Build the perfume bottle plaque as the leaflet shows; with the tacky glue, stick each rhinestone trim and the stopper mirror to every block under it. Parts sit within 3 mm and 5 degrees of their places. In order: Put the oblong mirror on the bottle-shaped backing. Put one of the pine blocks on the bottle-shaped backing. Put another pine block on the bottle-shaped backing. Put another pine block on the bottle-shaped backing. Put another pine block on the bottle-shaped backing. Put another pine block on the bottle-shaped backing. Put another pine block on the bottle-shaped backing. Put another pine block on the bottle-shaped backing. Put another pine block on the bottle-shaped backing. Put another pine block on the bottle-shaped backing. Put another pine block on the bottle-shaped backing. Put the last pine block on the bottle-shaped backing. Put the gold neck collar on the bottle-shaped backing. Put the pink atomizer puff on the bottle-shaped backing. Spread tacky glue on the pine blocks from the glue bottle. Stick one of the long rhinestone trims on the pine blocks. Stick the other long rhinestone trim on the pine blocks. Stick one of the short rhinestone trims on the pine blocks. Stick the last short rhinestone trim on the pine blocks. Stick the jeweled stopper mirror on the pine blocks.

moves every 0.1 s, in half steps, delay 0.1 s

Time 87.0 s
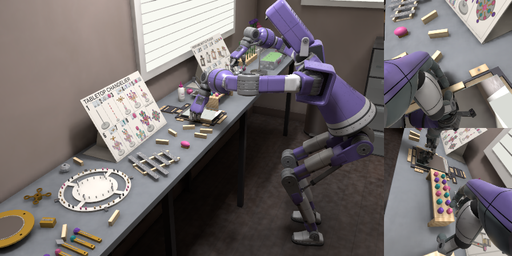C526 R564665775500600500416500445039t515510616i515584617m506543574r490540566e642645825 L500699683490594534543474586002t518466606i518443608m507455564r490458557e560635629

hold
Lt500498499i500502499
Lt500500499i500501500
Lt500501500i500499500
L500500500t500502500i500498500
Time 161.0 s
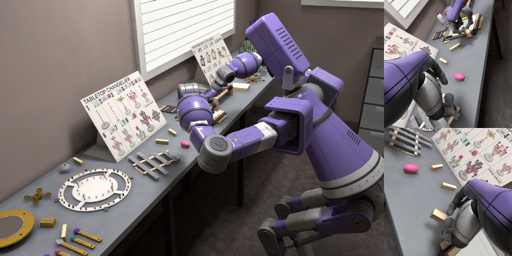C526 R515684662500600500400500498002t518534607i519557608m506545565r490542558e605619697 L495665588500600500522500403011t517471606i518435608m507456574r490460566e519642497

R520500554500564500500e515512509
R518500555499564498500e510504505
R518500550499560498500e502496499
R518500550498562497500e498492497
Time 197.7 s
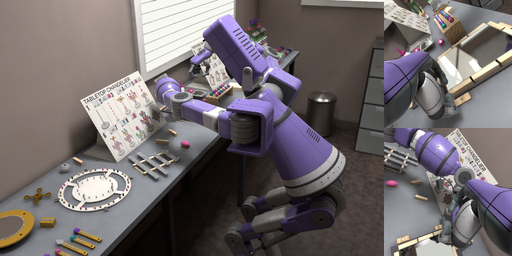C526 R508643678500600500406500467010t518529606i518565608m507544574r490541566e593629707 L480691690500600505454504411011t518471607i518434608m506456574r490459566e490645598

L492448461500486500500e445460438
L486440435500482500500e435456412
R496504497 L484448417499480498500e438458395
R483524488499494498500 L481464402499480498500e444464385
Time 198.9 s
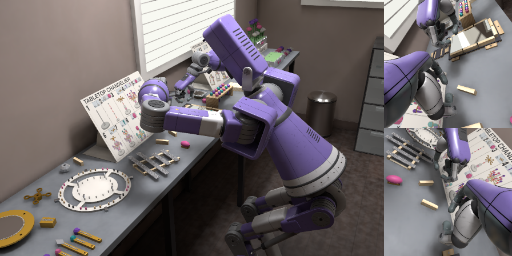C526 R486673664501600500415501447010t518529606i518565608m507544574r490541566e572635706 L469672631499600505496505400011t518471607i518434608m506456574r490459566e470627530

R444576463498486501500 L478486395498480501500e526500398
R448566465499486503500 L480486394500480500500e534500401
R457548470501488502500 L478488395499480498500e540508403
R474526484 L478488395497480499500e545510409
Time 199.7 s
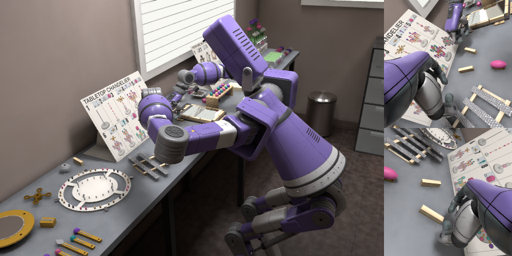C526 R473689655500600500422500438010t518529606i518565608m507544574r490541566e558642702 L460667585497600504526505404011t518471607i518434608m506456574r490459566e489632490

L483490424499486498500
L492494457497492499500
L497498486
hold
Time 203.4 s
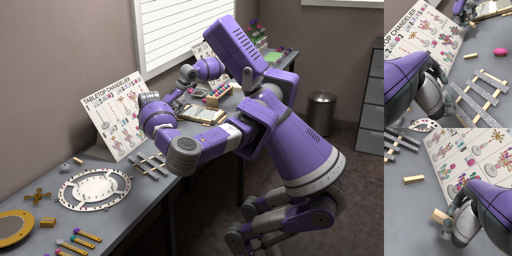C526 R475684666509600500403508476002t518534606i518557609m507545565r489542557e562636704 L458665574497600504533504406011t518471607i518434608m506456574r490459566e495635484

R511500601504552489500
R511500599504552489500e515488504
R510502604504554489500e510488502
R511508599504552489500e507494501
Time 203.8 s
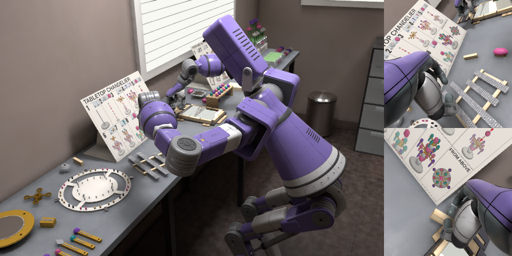C526 R478684688516599497403517516002t518534606i518557609m507545565r489542557e567634705 L458665574497600504533504406011t518471607i518434608m506456574r490459566e495636484

R511518597504552489500e500500500
R508532576505542491500e490504498
R505540551503532492500
R502528526503516496500
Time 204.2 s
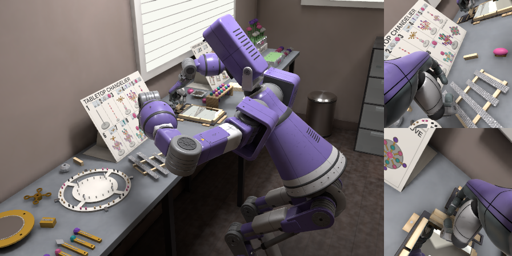C526 R480690705521597492415523547002t518534606i518557609m507545565r489542557e566635705 L458665575497600504533504406011t518471607i518434608m506456574r490459566e495635484

hold
R502500499502500499500
hold
hold
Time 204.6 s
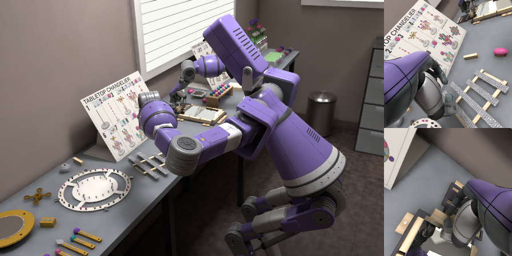C526 R481691706522597493416523549002t518534606i518557609m507545565r489542557e566635705 L458665574497600504533504406011t518471607i518434608m506456574r490459566e495635484

R499506498501500497500
R499510498
R499512498500500496500
R501512497500500496500t499502499
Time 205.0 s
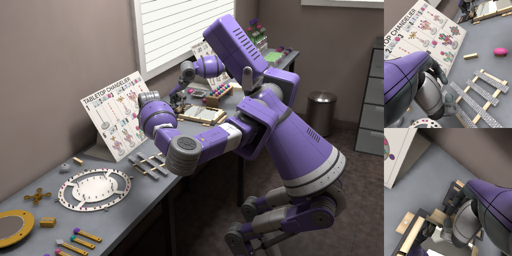C526 R481693706524597493416524549002t518534606i518557609m507545565r489542557e565636704 L458665575497600504533504406011t518471607i518434608m506456574r490459566e495635484

R501512497499500494500
R500514500499500494500
R500514500498500496500
R502512499
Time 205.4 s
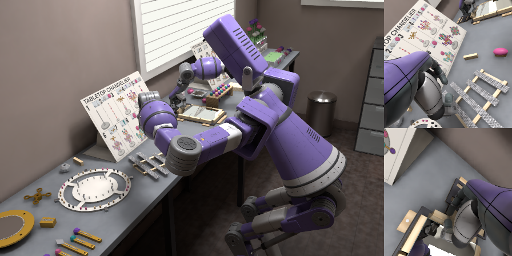C526 R481696705528596492417528549002t517534607i518557608m507545565r489542557e563637704 L458665575497600504533504406011t518471607i518434608m506456574r490459566e495635484

R502508499
R502508499
hold
R500504500
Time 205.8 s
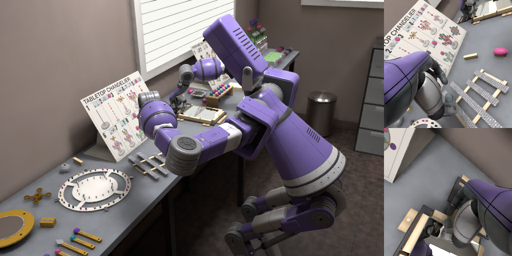C526 R481697705528596492417528549002t517534607i518557608m507545565r489542557e563637704 L458665575497600504533504406011t518471607i518434608m506456574r490459566e495635484

R499502498
hold
R497500499496500502500
R498502501493500503500
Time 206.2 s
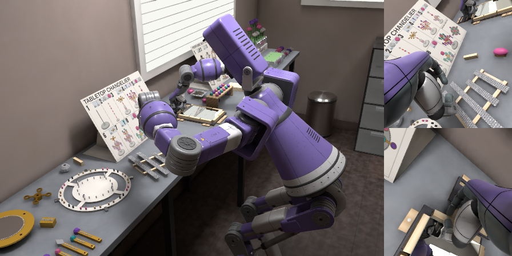C526 R481698705527596490417528548002t517534607i518557608m507545565r489542557e563638704 L458665574497600504533504406011t518471607i518434608m506456574r490459566e495635484

R501502502494500505500
R501502502495500507500
R501502502497500508500
R503502501501500511500
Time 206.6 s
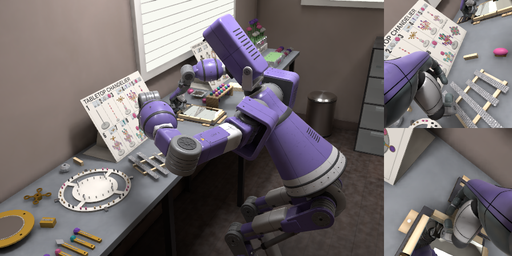C526 R481698705523597487416526547002t517534607i518557608m507545565r489542557e566639705 L458665575497600504533504406011t518471607i518434608m506456574r490459566e495635484

R504502500506500517500
R504500498508500521500
R505500497509502522500
R505500497510502520500
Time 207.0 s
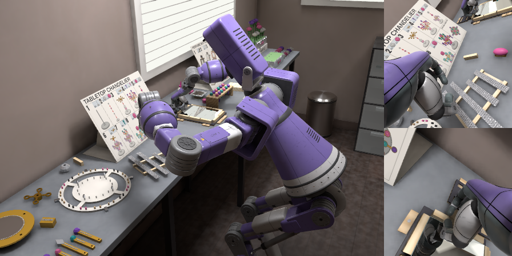C526 R481698705507600493413509549002t517534607i518557608m507545565r489542557e573640707 L458665575497600504533504406011t518471607i518434608m506456574r490459566e495635484

R504500498506500513500
hold
hold
Ri501496498
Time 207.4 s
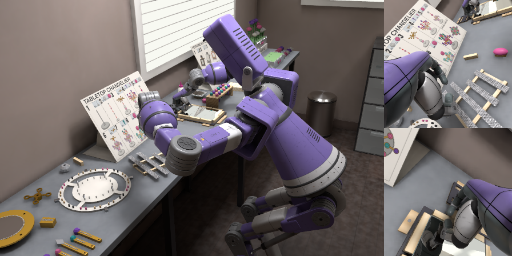C526 R481698705503600495413505549002t517534607i518557608m507545565r489542557e576641707 L458665575497600504533504406011t518471607i518434608m506456574r490459566e495635484

Rt500501499i500499499
Rt500499500i500501500
Rt500498500i500502500
Rt500497500i500502500
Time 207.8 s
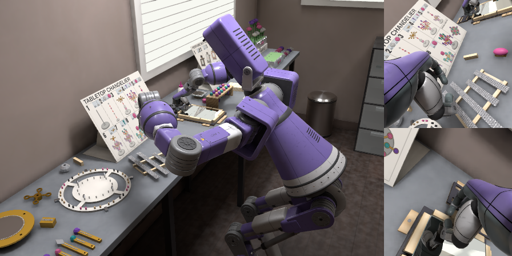C526 R481698705503600495413505549003t517533607i518558608m507545565r489542557e576641707 L458665575497600504533504406011t518471607i518434608m506456574r490459566e495635484

Rt500494501i499507500m500499503r500499503
Rt500496500i499507500m500499505r500499505
Rt500499500m500499507r501498506
R500498500m500500506r501499505
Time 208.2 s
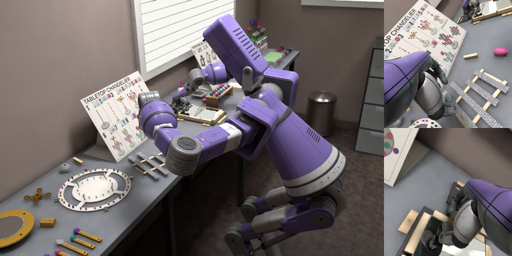C526 R481698705503600495413505549011t517528607i518565608m507544571r490541563e576641707 L458665575497600504533504406011t518471607i518434608m506456574r490459566e495635484

R501486502
R505472502503498501500m499500502r500500502
R521464506506494504500e526484503
R531466509508492507500m500500501
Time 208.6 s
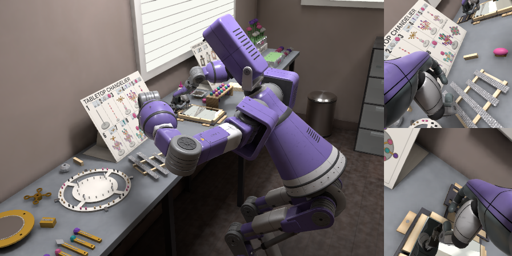C526 R483693705502600497412503547010t517529607i518565608m506544573r490540565e578639707 L458666575497600504533504406011t518471607i518434608m506456574r490459566e495635484

R526478507m500500501
R510494502503498501500
hold
R498500501
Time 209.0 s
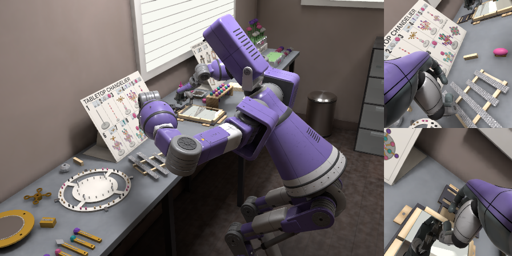C526 R486691706500600500411500545010t517529607i518565608m506544574r490540566e583639708 L458665574497600504533504406011t518471607i518434608m506456574r490459566e495635484

R499496498500498500500
R494480483500484500500
R487466464500466500500
R479464443500454500500
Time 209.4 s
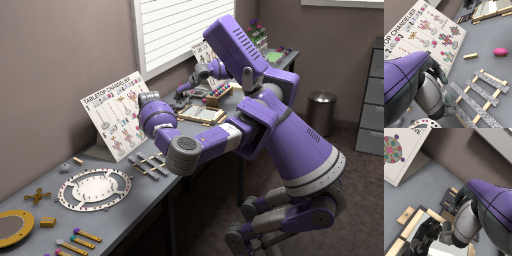C526 R485687703500600500406500534010t517529607i518566608m506544574r490540566e582638708 L458665575497600504533504406011t518471607i518434608m506456574r490459566e495635484

R473472431500446500500
R470482419500442500500e467490496
R470496415497444499500e454492493
R468500411497444499500e446498490
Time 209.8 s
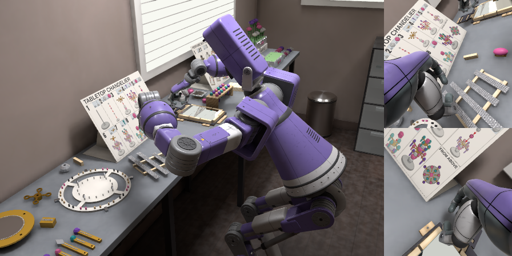C526 R478683683500600500401500487010t517529607i518566608m506544574r490540566e575636707 L458666574497600503533504406011t518471607i518434608m506456574r490459566e495635484

R467500414500444500500e446502489
R468500411500442500500e439506485
R468502411498442501500e435508480
R468500411498442501500
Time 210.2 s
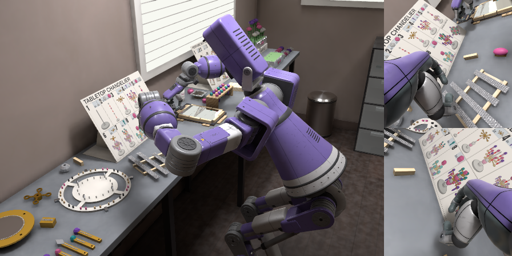C526 R471682664500600500415500447010t517529607i518566608m506544574r490540566e562637703 L458665575497600503533504406011t518471607i518434608m506456574r490459566e495635484

R467500414500444500500
R466502412500444500500
R469502413500444500500
R470510415500442500500e421512447
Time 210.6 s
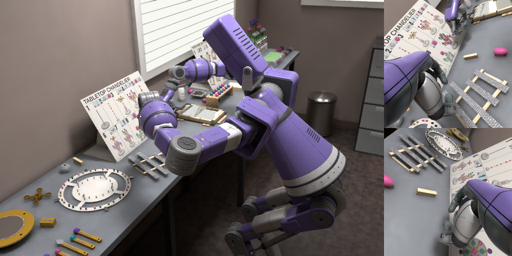C526 R464683645500600500445500416010t517529607i518566608m506544574r490540566e545640695 L458665575497600503533504406011t518471607i518434608m506456574r490459566e495635484

R470518419500444500500e422514440
R474526433500452500500e434520443
R481530447498458501500e449522449
R489520472499476503500
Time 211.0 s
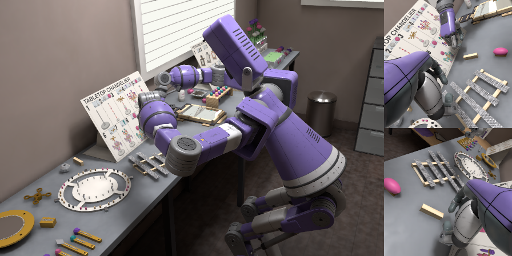C526 R459688632501600499474500403010t517529607i518566608m506544574r490540566e530644683 L458665574497600503533504406011t518471607i518434608m506456574r490459566e495635484

hold
R500500500
hold
hold
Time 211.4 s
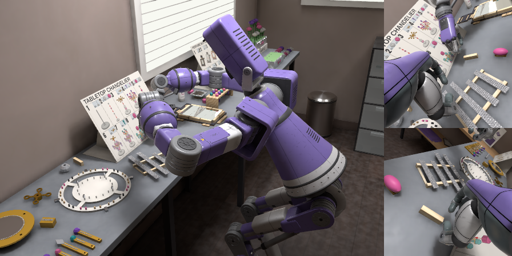C526 R459689631500600499478499402010t517529607i518566608m506544574r490540566e529644682 L458665575497600504533504406011t518471607i518434608m506456574r490459566e495635484

hold
R510518488
R519534475502502499500
R520538472
R515536477
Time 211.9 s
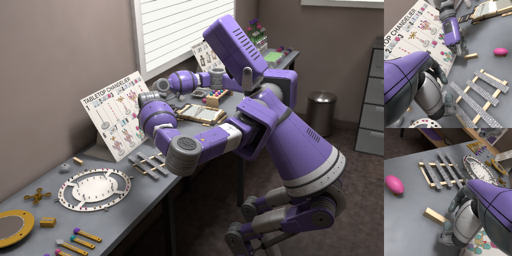C526 R462694627500600500477500403010t517529607i518566608m506544574r490540566e530647683 L458665575497600504533504406011t518471607i518434608m506456574r490459566e495635484

R509532487
R503528496
R500514500
hold
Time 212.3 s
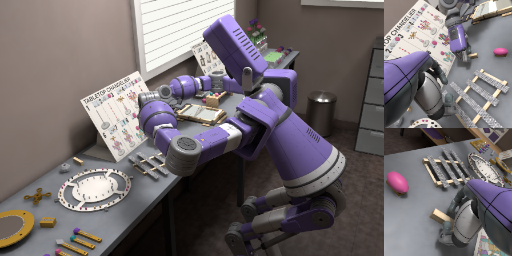C526 R463700625500600500477500403010t517529607i518566608m506544574r490540566e530650683 L458665575497600504533504406011t518471607i518434608m506456574r490459566e495635484

hold
Rt500503500i500497500
Rt501505500i501494500
hold
Ri500494500
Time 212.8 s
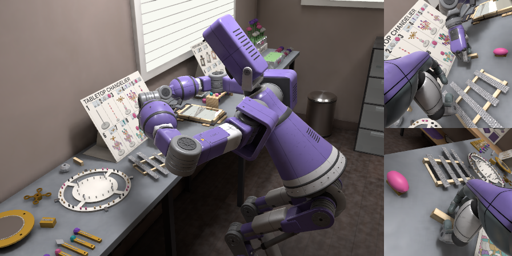C526 R463700625500600500477500403004t518533607i518561608m506544574r490540566e530650683 L458665575497600504533504406011t518471607i518434608m506456574r490459566e495635484

Ri500494500
Rt500501500i501494500
Ri501496499
Rt500501498i501498498m500500499
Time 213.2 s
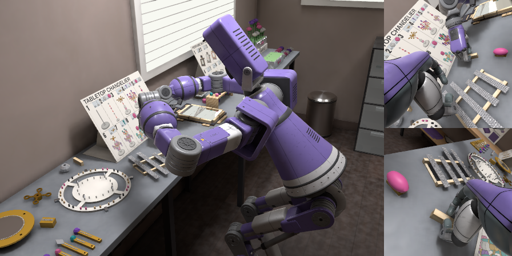C526 R463700625500600500477500403002t518533607i519556609m506544574r490540566e530650683 L458665575497600504533504406011t518471607i518434608m506456574r490459566e495635484

R500502500t500503497i500497497m500500497r500500497
hold
Rt500505498i500495498m500500497r500500497
Rt500504499i501494498m500500497r500500497
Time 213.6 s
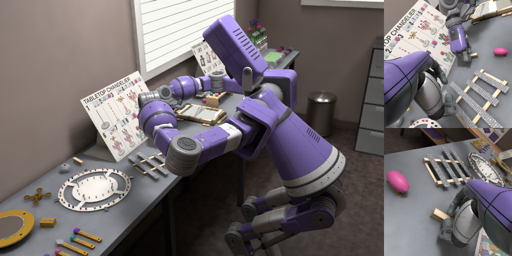C526 R463700625500600500477500403002t518534606i518557608m506544571r490540563e530650683 L458665575497600504533504406011t518471607i518434608m506456574r490459566e495635484

Rt500504498m500500497
R500500500m500500497r500500497
R500492500
R501480502m500500497r500501498
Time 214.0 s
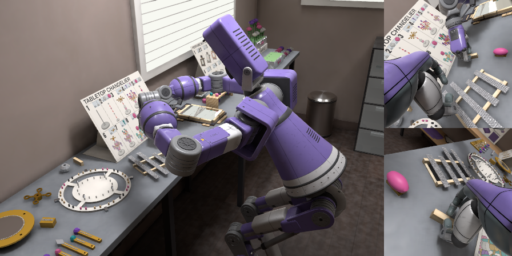C526 R463699625500600500477500403002t518533607i518556609m506544567r490540559e530650683 L458665575497600504533504406011t518471607i518434608m506456574r490459566e495635484

R500460504500506500500e506474508
R500442509499516503500e512462516
R502420517498532505500m500501499r500501499e527450529
R502408526498546505500e543444537
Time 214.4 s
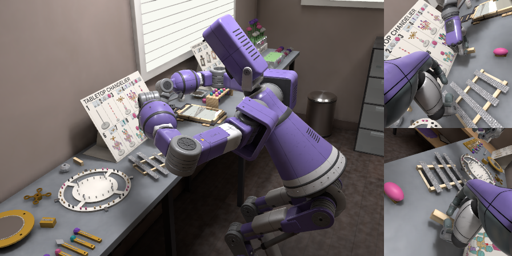C526 R463684628498600500460499408002t518533607i518556609m506544565r490542558e534642686 L458665575497600504533504406011t518471607i518434608m506456574r490459566e495635484

R501408544496554506500e551446540
R502426559496556506500e557452539
R499450580497556508500e564464540
R500476596497554508500e565478537
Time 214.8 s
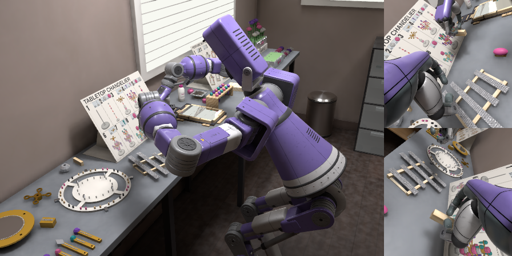C526 R463671640493600500430495429002t518534607i518556609m506545565r490542558e545632695 L458665574497600504533504406011t518471607i518434608m506456574r490459566e495635484

R500492605497554508500
R502498604497552508500
R502500604499550507500
R501502606498552505500
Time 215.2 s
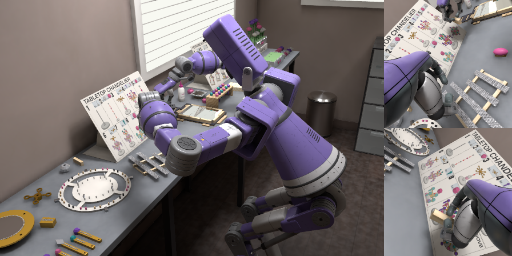C526 R463670666487599502407488466002t518534607i518556609m506545565r490542558e559631701 L458665575497600504533504406011t518471607i518434608m506456574r490459566e495635484

R500502605498552505500e542500513
R500500605499550507500e534494510
R500498605499550507500
R499500607499552507500
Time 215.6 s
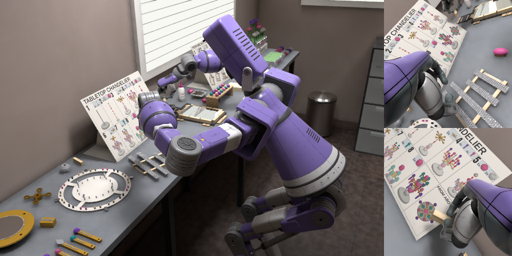C526 R462670686484599506401484499002t518534607i518556609m506545565r490542558e566631704 L458665574497600504533504406011t518471607i518434608m506456574r490459566e495635484

R500502605499552507500
R500504605499552507500
R500514600499550507500
R499530594499544507500e498510501
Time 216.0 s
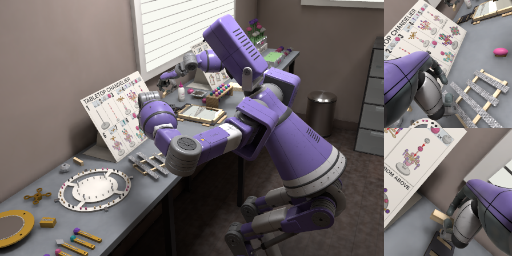C526 R462671709482598511409479536002t518534607i518556609m506545565r490542558e568633705 L458665575497600504533504406011t518471607i518434608m506456574r490459566e495635484

R498558579500528504500e494520501
R499580558e492528502
R499582538502502499500
R500568522
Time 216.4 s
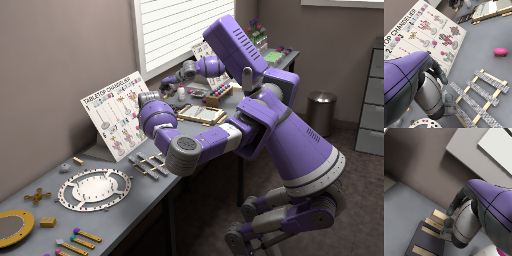C526 R462686723481597513415478548002t518534607i518556609m506545565r490542558e567638705 L458665575497600504533504406011t518471607i518434608m506456574r490459566e495635484

R501542511
R500514504
hold
hold
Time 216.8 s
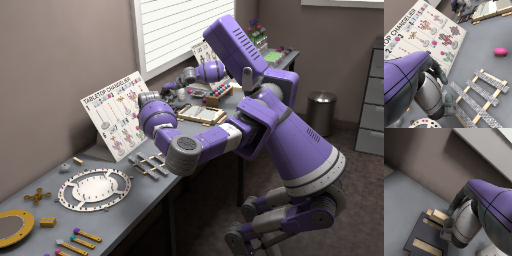C526 R462691725481597513415477548002t518534607i518556609m506545565r490542558e567640705 L458665575497600504533504406011t518471607i518434608m506456574r490459566e495635484

R498504496502498504500
R496508497503498510500
R497510499503498512500
R499510498503498510500
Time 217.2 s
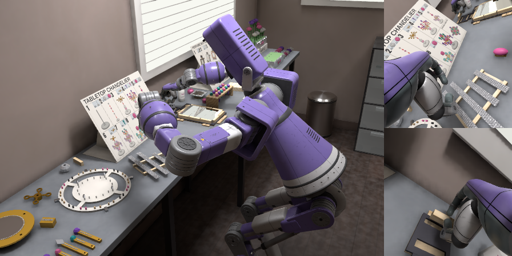C526 R461692724476596514416472546002t518534607i518556609m506545565r490542558e568642706 L458665575497600504533504406011t518471607i518434608m506456574r490459566e495635484

R499512498502498508500
R499516498502498508500
R498514501
R496512502
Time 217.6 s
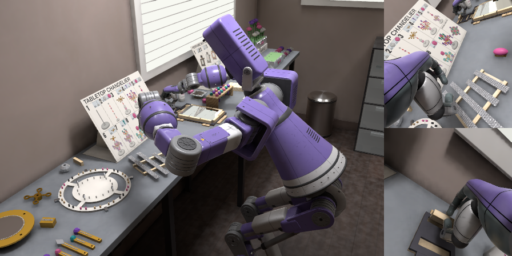C526 R461695724471594515417467545002t518534607i518556609m506545565r490542558e570645706 L458665575497600504533504406011t518471607i518434608m506456574r490459566e495635484

R498510501
R498508501t501504498
R500504500
R499504498
